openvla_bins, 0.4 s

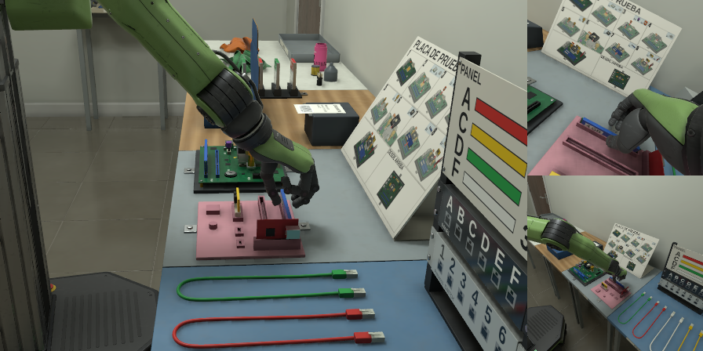R 39 38 995, -2 84 54, 100 -3 9, 17, tips 15 31 124, 24 63 126, 6 63 125, -10 40 66. Base. Camera 1273, 2 -92 -39

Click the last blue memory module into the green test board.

128 134 130 128 128 128 47 128 128 128 128 128 128 128 128 128 128 128 128 128 128 128
